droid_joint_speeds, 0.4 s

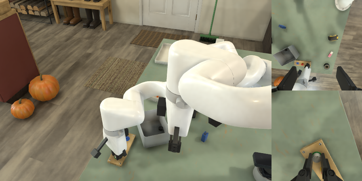R joints 63 57 -43 76 41 62 -40, 595 43 42, 0 1 -100, 81 -58 0, 21. L joints 44 -23 -10 122 -4 81 -144, 367 138 333, 0 0 -100, 0 100 0, 89. Camera 369 558 841, 19 -74 -64, -97 -23 -3

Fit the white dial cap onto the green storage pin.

[0.00, 0.00, 0.00, 0.00, 0.00, 0.00, 0.00, 0.59, 0.00, 0.00, 0.00, 0.00, 0.00, 0.00, 0.00, 0.00]
